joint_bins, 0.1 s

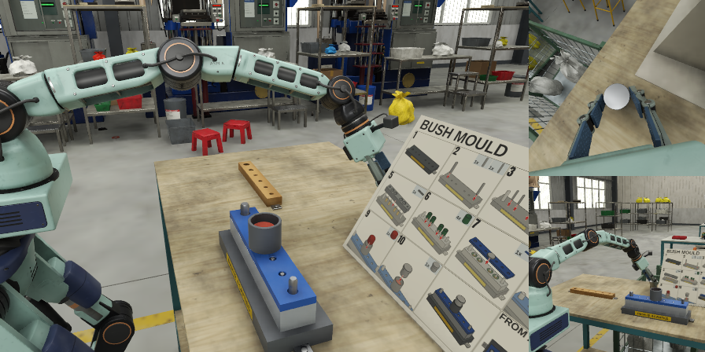R joints -1 74 -25 36 1 45 -137, 835 -198 51, 41 -41 -82, -71 -70 -1, 56. Torso joints 353. Base. Camera 289 -852 431, 29 88 -38, 95 -32 -1

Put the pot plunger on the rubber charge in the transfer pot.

128 128 128 128 128 128 128 82 128 128 128 128
